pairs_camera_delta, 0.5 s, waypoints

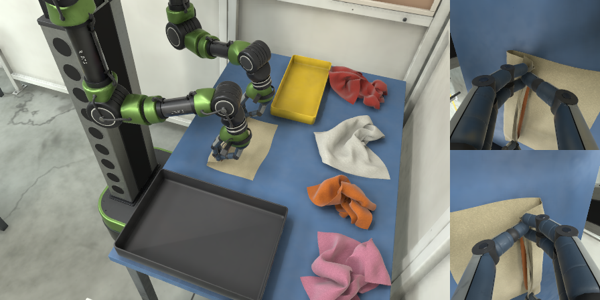R -9 17 1118, -34 51 79, -87 -50 -5, 0, tips 0 -4 145, 12 5 147, -12 4 147. L 74 -126 1242, -34 51 79, 87 49 5, 0, tips 0 4 145, 12 -5 147, -12 -5 148. Base. Camera 892, 0 -66 -75

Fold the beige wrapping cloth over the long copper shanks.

R: position x=+2 y=+1 z=-1 rotation rx=+0.4 ry=-0.4 rz=+0.4 grip=+1 thumb thumb_x=+0 thumb_y=+23 thumb_z=-13 index index_x=+0 index_y=-19 index_z=-10 middle middle_x=+0 middle_y=-18 middle_z=-10 | L: position x=+1 y=+2 z=+0 rotation rx=+0.4 ry=-0.3 rz=+0.3 thumb thumb_x=+0 thumb_y=-23 thumb_z=-14 index index_x=+0 index_y=+19 index_z=-9 middle middle_x=+0 middle_y=+20 middle_z=-11 | base forward=+0 left=+0 turn_left=+0.0
